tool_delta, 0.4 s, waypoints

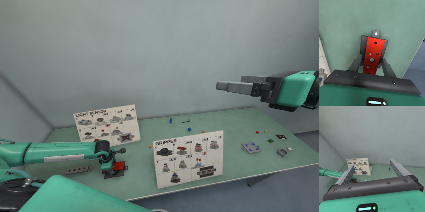R 201 131 256, -51 32 80, 86 11 51, 110. L -291 720 272, -1 100 0, 15 0 -99, 60. Base. Head 15 40. Camera 1637, 0 64 77, 100 0 0

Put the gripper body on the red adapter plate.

R500500500500500500500 L501498458503500491500 B500500500
